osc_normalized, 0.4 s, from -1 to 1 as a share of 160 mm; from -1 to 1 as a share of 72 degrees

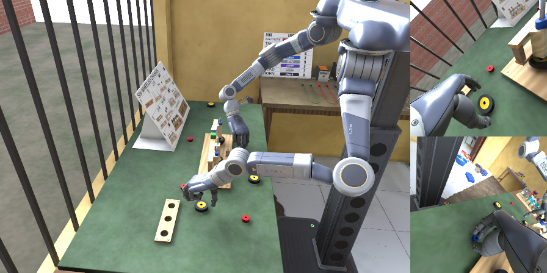R 367 -96 17, -2 5 -100, -50 86 5, 10, tips 15 32 125, 24 58 126, 6 56 126, -10 41 66, -22 39 60. L 502 288 37, 2 -1 -100, -97 26 -3, 70, tips 15 -4 125, 24 -88 126, 6 -89 125, -10 -40 66, -21 -39 60. Base. Camera 423 1048 776, 8 -84 -53, -99 -10 1

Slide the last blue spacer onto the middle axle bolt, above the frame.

[0.005, 0.003, -0.002, 0.000, 0.000, 0.000, 1.00, 0.000, 0.015, -0.010, 0.002, 0.006, -0.003, 0.001, -0.002, -0.005, 0.000, 0.000, -0.017, 0.005, 0.007, -0.012, 0.000, 0.000, 0.000, 0.000, 0.000, 0.000, -0.46, 0.000, 0.000, 0.000, 0.000, 0.000, 0.000, 0.000, 0.000, 0.000, 0.000, 0.000, 0.000, 0.000, 0.000, 0.000, 0.000, 0.000, 0.000]
